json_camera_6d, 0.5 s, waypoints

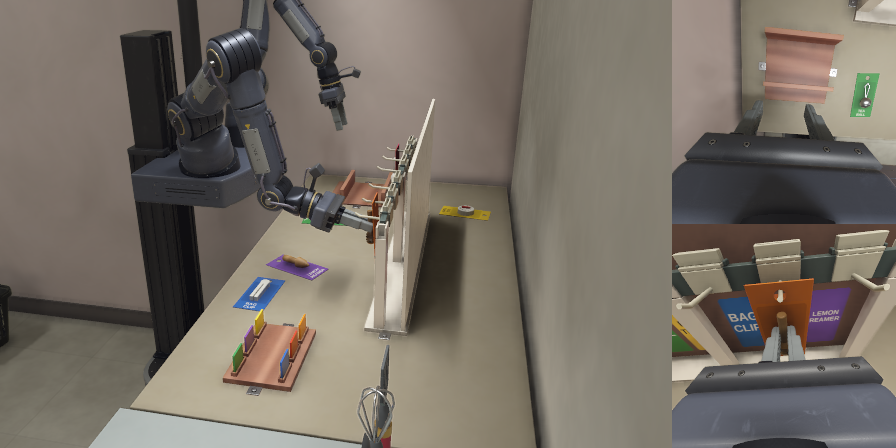R 73 2 1374, 94 33 -8, -21 39 -90, 10. L 17 -323 1984, 25 91 33, -21 39 -90, 59. Base. Camera 717, 0 -92 -40
{"right": {"position": [0.073, 0.002, 1.374], "rotation": [0.264, -0.861, -0.435, -0.213, 0.388, -0.897], "gripper": 0.010}, "left": {"position": [0.017, -0.323, 1.984], "rotation": [0.944, -0.155, -0.293, -0.214, 0.388, -0.896], "gripper": 0.059}, "base": [0.000, 0.000, 0.000]}

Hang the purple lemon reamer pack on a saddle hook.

{"right": {"position": [0.073, 0.002, 1.374], "rotation": [0.272, -0.859, -0.435, -0.214, 0.387, -0.897], "gripper": 0.030}, "left": {"position": [0.018, -0.323, 1.985], "rotation": [0.941, -0.157, -0.298, -0.218, 0.393, -0.894], "gripper": 0.059}, "base": [0.000, 0.000, 0.000]}
